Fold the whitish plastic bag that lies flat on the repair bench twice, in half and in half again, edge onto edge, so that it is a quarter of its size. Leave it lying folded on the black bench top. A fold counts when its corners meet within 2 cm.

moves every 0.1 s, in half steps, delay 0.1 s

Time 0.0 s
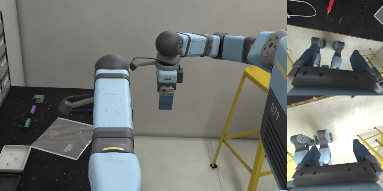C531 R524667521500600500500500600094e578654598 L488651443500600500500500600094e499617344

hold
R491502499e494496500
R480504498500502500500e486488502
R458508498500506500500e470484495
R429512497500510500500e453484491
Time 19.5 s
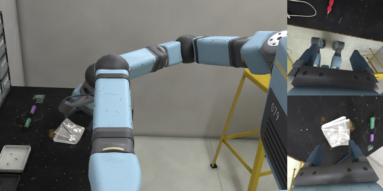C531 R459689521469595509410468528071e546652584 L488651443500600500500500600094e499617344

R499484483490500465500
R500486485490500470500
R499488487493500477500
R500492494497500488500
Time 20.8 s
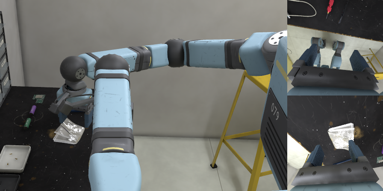C531 R456689517500600500403500523071e536653576 L488651443500600500500500600094e499617344

R484548504
R491538504501500502500
R496526502
R500520500
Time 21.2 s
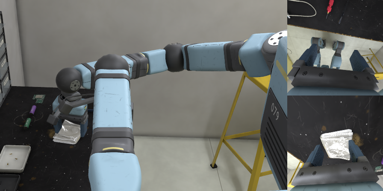C531 R452699518499600500402499518071e535656574 L488651443500600500500500600094e499617344

R500518500
hold
hold
R500504500500500500477
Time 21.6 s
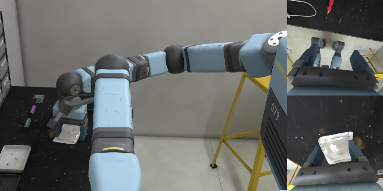C531 R452702518498600500402498518071e536657574 L488651443500600500500500600094e499617344

hold
hold
hold
R502504499499500498497
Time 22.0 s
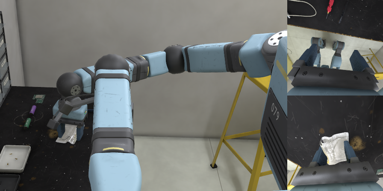C531 R452702518498600500402498518049e536657574 L488651443500600500500500600094e499617344

hold
R500494500
R500478500e495484504
R500456494501500497512
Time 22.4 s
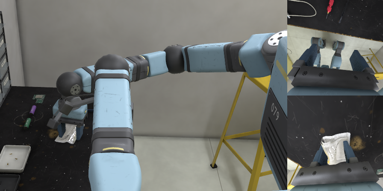C531 R452701518498600500402499518046e536657574 L488651443500600500500500600094e499617344

R499438483
R496440476499500498500
R496454476
R499474481
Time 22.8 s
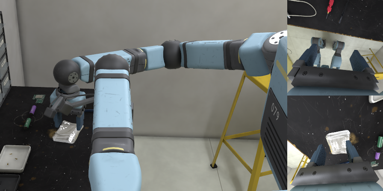C531 R451689514500600500402500518058e533653573 L488651443500600500500500600094e499617344

R499490492
hold
hold
hold
R498510501
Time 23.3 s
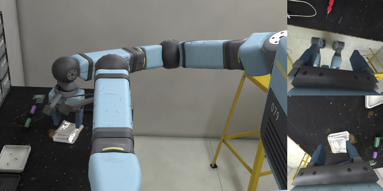C531 R451687513500600500402500518058e531652572 L488651443500600500500500600094e499617344

R494520502
R491532504500502500500
R489540505
R489544505
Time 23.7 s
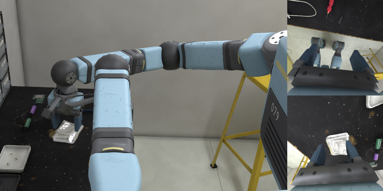C531 R450691513500600500402500519058e531653571 L488651443500600500500500600094e499617344

R491540504
R494530502
R498522501
R500518500
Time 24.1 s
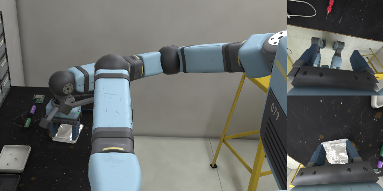C531 R448699514500600500402500519058e531656570 L488651443500600500500500600094e499617344

R500516500
R500510500
hold
hold
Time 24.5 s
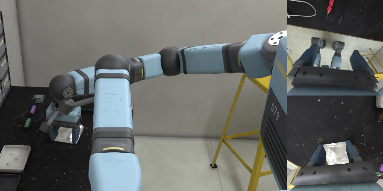C531 R448702514500600500402500519058e531658569 L488651442500600500500500600094e499617344

R500494500
R500478500500500500536
R501456502
R502440506
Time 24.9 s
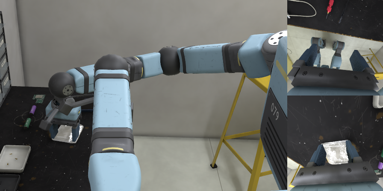C531 R448699514500600500402500519068e531657570 L488651443500600500500500600094e499617344

R506428510
R508424514e501464519
R511426515
R511430515
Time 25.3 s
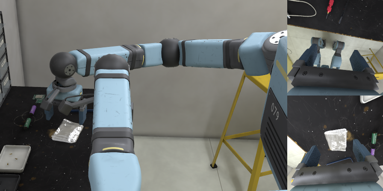C531 R450683516500600500402500519094e531651573 L488651443500600500500500600094e499617344

R507446512
R503466507
R502486504
hold
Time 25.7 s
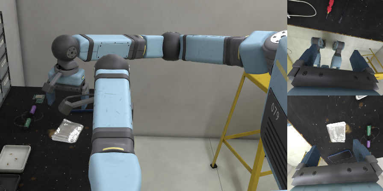C531 R451672519500600500402500519094e531646575 L488651443500600500500500600094e499617344

R500500500
hold
R500502500500500500463
R500512504
R502522510
